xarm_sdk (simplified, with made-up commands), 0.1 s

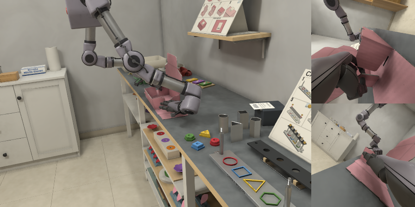R 348 -232 783, -9 46 -88, -20 86 47, 29, tips 56 104 74, 30 143 97, 5 153 102, -20 145 97, -44 122 85. L 385 103 843, 69 -19 -69, -3 96 -29, 0, tips 14 -36 108, 21 -49 109, 5 -45 63, -12 -43 56, -28 -40 51. Base. Camera 49 -1466 1318, 17 93 -33, 98 -21 -8
right.set_servo_cartesian([347.8, -232.3, 783.3, 152.1, 0.6, -167.1])
right.set_gripper_position(260)
right.move_thumb(55.7, 104.0, 74.2)
right.move_index(30.3, 143.4, 96.7)
right.move_middle(5.0, 153.3, 102.2)
right.move_ring(-20.1, 144.6, 97.2)
right.move_little(-44.3, 122.0, 84.7)
left.set_servo_cartesian([385.4, 103.2, 842.6, -157.3, 41.2, -162.8])
left.set_gripper_position(0)
left.move_thumb(13.7, -36.4, 108.1)
left.move_index(21.0, -48.6, 109.5)
left.move_middle(5.0, -44.9, 62.7)
left.move_ring(-11.8, -43.1, 55.8)
left.move_little(-27.8, -40.3, 51.1)
base.move(0.0, 0.0, 0.0)

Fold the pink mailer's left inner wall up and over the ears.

right.set_servo_cartesian([347.0, -209.0, 782.8, 152.2, 0.6, -167.2])
right.set_gripper_position(261)
right.move_index(30.2, 143.5, 96.6)
right.move_middle(5.0, 153.4, 102.0)
right.move_ring(-20.1, 144.5, 98.3)
right.move_little(-44.3, 122.2, 84.5)
left.set_servo_cartesian([384.7, 103.3, 840.9, -157.3, 41.1, -162.8])
left.move_thumb(19.6, -51.4, 100.1)
left.move_index(20.1, -35.7, 99.4)
left.move_middle(5.0, -44.9, 62.6)
left.move_ring(-11.7, -43.2, 55.9)
left.move_little(-27.6, -40.4, 51.1)
base.move(0.0, -0.1, 0.0)
